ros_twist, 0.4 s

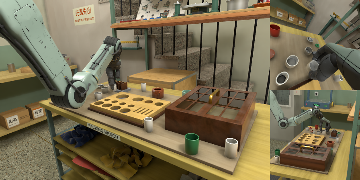R 658 131 80, 0 0 -100, 80 60 0, 39, tips 19 25 149, 31 83 150, 8 84 150, -13 49 73. Base. Camera -151 -499 351, 82 49 -29, 50 -87 -5

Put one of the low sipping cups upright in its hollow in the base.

twist: {linear: {x: -0.186, y: -0.046, z: 0.071}, angular: {x: 0.00, y: 0.01, z: -0.67}}
gripper: {position: 0.024}
thumb: {thumb_x: 0.000, thumb_y: 0.007, thumb_z: -0.002}
index: {index_x: 0.000, index_y: 0.000, index_z: 0.000}
middle: {middle_x: 0.001, middle_y: -0.003, middle_z: 0.000}
ring: {ring_x: 0.000, ring_y: 0.004, ring_z: -0.009}
cmd_vel: {linear: {x: 0.000, y: 0.000}, angular: {z: 0.000}}
